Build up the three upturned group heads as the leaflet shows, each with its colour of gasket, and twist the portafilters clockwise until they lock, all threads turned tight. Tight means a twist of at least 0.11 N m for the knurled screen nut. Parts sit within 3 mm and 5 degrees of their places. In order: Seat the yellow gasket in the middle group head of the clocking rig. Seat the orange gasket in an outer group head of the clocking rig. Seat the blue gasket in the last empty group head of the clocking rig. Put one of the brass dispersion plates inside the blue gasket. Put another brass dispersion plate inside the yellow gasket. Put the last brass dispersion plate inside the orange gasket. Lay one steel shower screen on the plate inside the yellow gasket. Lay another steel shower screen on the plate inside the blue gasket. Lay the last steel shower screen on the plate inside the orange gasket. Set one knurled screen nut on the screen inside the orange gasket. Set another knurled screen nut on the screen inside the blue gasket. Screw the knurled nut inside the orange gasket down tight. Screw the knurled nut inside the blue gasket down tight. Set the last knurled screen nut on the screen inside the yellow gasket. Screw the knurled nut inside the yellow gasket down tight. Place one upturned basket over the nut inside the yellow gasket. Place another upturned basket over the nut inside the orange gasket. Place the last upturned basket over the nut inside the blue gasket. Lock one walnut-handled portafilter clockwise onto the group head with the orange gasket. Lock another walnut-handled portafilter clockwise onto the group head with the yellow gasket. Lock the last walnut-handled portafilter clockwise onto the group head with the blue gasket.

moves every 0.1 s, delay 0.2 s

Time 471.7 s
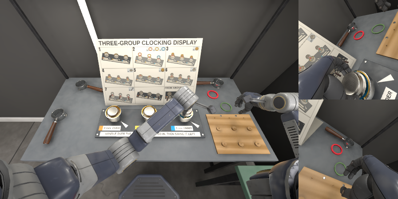C553 R614634335500600499518501598026t515526625i524568626m506567626r490540566l479539560e612601234 L549641340500600500450500414055t515491624i524421625m506421625r490457556l478458551e475618276 E500553

L499506499
L498505499
L499504499
L499503499
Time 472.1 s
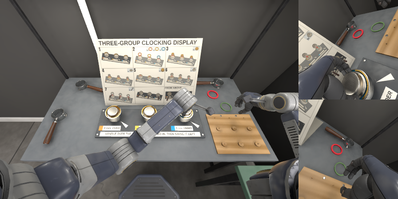C553 R614634335500600499518501598026t515526625i524568626m506567626r490540566l479539560e612601234 L549645340500600500450500414055t515491624i524421625m506421625r490457556l478458551e474619275 E500553

hold
hold
hold
hold
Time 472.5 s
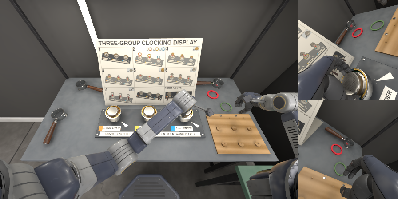C553 R614634335500600499518501598026t515526625i524568626m506567626r490540566l479539560e612601234 L549646340500600500450500414055t515491624i524421625m506421625r490457556l478458551e474619275 E500553

L500499499t500488500i500505500m500507499
L500498499t500496500i500502500m500502500
Lt500501500i500499500m500499500
L499498499t500502500i500498500m500498500
L499498499t500503500i500496500m500497500
L499497499t500504500i500496500m500496500
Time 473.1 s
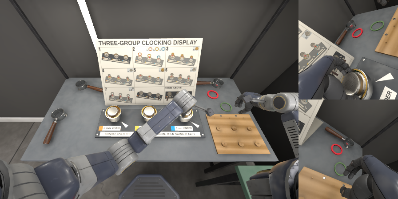C553 R614634335500600499518501598026t515526625i524568626m506567626r490540566l479539560e612601234 L549646340500600500450500414058t515493624i524420625m506420626r490457556l478458551e474619275 E500553

L499496499i500494500m500493500r500502504l500500502
L498491499t500510500i500487500m500486500r500501504l500501503
L495485499t500507500r500502507l501502506
L482483499t500504500
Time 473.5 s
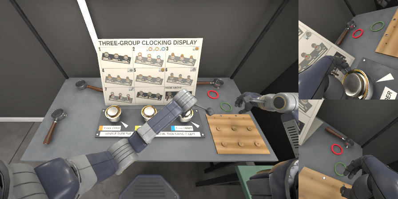C553 R614634335500600499518501598026t515526625i524568626m506567626r490540566l479539560e612601234 L549644340500600500450500414071t515498625i524412626m506412626r490458559l478459552e474619276 E500553

L468484499r500500504l500500503
L455489500500499500500r500500502l500500502
L447493500r500500502l500500502
L444496499
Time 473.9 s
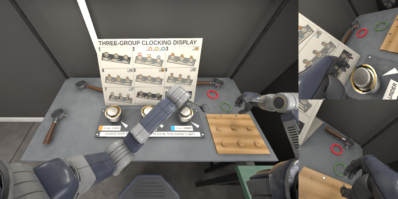C553 R613634335500600499518501598026t515526625i524568626m506567626r490540566l479539560e611601234 L536637341500600500450500413083t515502625i524404625m506404626r490459564l478460557e468622274 E500553

L444498500
L444500500500499500500r500501501l500501501
L444500500
L444500499
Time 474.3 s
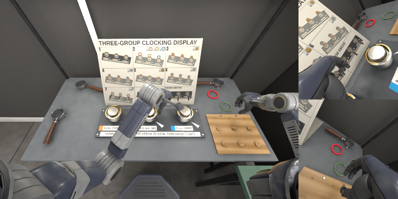C553 R614634335500600499518501598026t515526625i524568626m506567626r490540566l479539560e612601234 L512636341501600500451501413083t515502625i524404625m506404626r490459565l479461559e458628267 E500553

L444499500
L445499500
L445500500500499501500
L444500500
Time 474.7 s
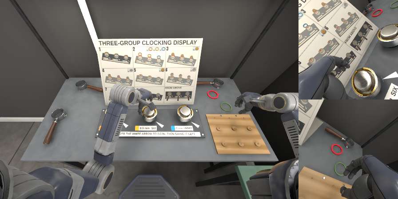C553 R614634335500600499518501598026t515526625i524568626m506567626r490540566l479539560e612601234 L488636341501600500451501413083t515502625i524404625m506404626r490460566l478461560e451630261 E500553

L444500500
L444499500499499500500
L444500499
L444500500
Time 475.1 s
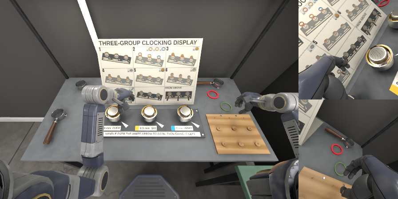C553 R614634335500600499518501598026t515526625i524568626m506567626r490540566l479539560e612601234 L463636342500600500453500412083t515502625i524404625m506404626r490460566l478461560e448631259 E500553

L444500500
L444499500500499500500
L444500500e493495517
L444500500
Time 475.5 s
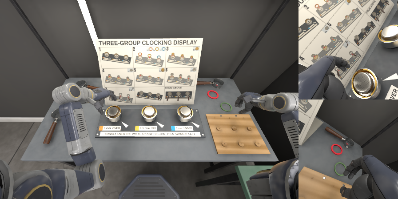C553 R614634335500600499518501598026t515526625i524568626m506567626r490540566l479539560e612601234 L439636342501600500453500412083t515502625i524404625m506404626r490460566l478461560e444630263 E500553

L445499500
L444499500500499501500
L444500499
L445500499500499500500
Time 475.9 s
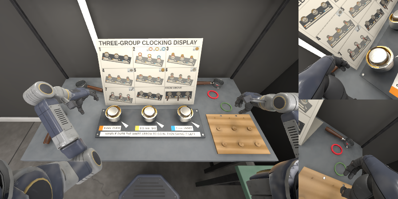C553 R614634335500600499518501598026t515526625i524568626m506567626r490540566l479539560e612601234 L414636343500600500454500411083t515502625i524404625m506404626r490460566l478461560e438626272 E500553

L445500500
L445502500500499501500
L445504499
L448508499
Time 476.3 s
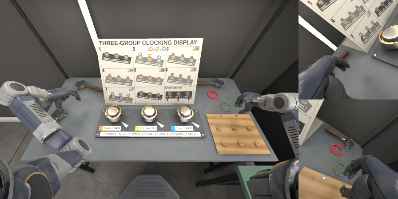C553 R614634335500600499518501598026t515526625i524568626m506567626r490540566l479539560e612601234 L390637343501600499455500411083t515502625i524404625m506404626r490460566l478461560e427620279 E500553

L453511500501499500500
L464516500
L475519499
L486517499
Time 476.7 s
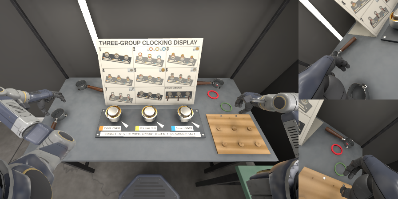C553 R614634335500600499518501598026t515526625i524568626m506567626r490540566l479539560e612601234 L370642343501600500455500410083t515502625i524404625m506404626r490460566l478461560e415613282 E500553

L494512499
L498506499
L500502499
hold
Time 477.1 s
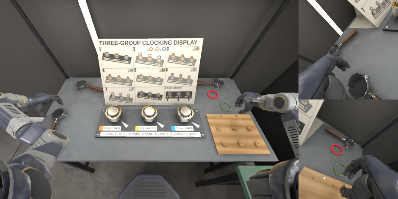C553 R614634335500600499518501598026t515526625i524568626m506567626r490540566l479539560e612601234 L366648343501600500455500410083t515502625i524404625m506404626r490460566l478461560e413612282 E500553

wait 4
L501500499
hold
hold
hold
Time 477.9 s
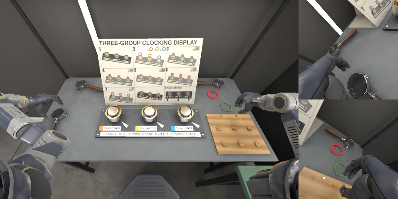C553 R614634335500600499518501598026t515526625i524568626m506567626r490540566l479539560e612601234 L366648343501600500456500410083t515502625i524404625m506404626r490460566l478461560e413612282 E500553

L500504500500499501500
L499510500500498501500
L500514500
L500515500500499500500
